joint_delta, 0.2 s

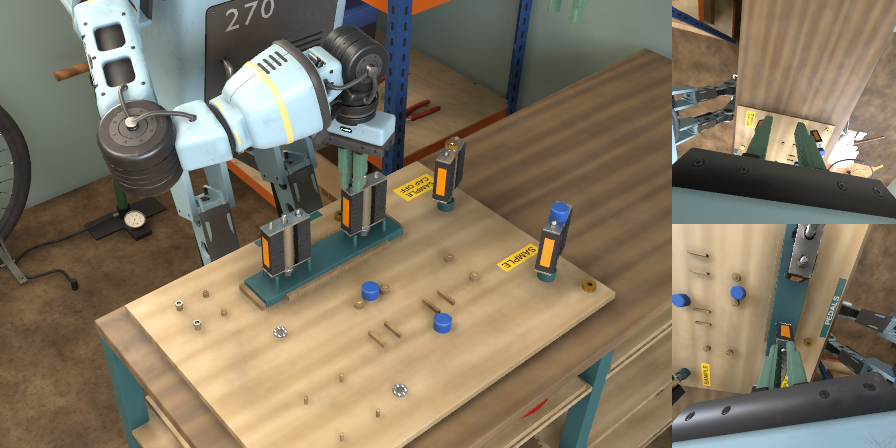R joints 81 24 -75 112 74 -102 148, 378 -67 985, 0 0 -100, -90 -43 0, 9. L joints 102 53 -64 104 96 -114 -37, 436 299 1176, 0 0 -100, 100 1 0, 32. Torso joints 499. Base. Camera 1187 -723 1762, -61 47 -64, 61 79 0

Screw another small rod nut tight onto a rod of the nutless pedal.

R501500501500501499500515 B500500500
